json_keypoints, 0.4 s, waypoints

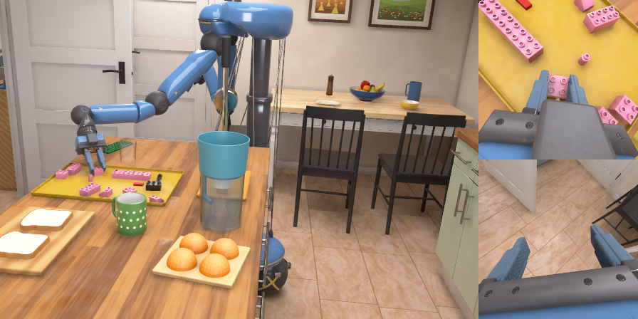R 311 -540 100, 43 -60 -67, -54 -77 34, 94. L 385 789 28, -46 58 -67, 78 63 1, 30. Base. Camera -237 2289 599, 8 -95 -32, -99 -10 5
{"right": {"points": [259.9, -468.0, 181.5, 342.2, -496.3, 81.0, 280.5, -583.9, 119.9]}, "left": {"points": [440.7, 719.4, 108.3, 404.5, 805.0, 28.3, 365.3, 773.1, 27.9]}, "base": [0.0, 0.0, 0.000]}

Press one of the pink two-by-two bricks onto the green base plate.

{"right": {"points": [259.9, -468.1, 181.4, 342.2, -496.4, 81.0, 280.5, -584.0, 119.9]}, "left": {"points": [444.4, 701.2, 132.2, 399.7, 779.1, 52.0, 383.6, 767.2, 51.9]}, "base": [-0.1, 0.0, 0.000]}
